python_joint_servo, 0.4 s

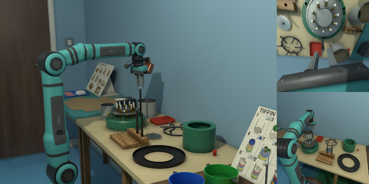R joints 6 -6 97 1 83 -6, 613 -56 252, 10 0 -99, 0 100 0, 28. Camera -799 -1504 614, 68 71 -20, 72 -70 -2
arm.servo_j([0.106, -0.108, 1.688, 0.012, 1.455, -0.111])
arm.gripper.move(0.028)

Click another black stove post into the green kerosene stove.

arm.servo_j([0.222, -0.179, 1.680, 0.024, 1.537, -0.226])
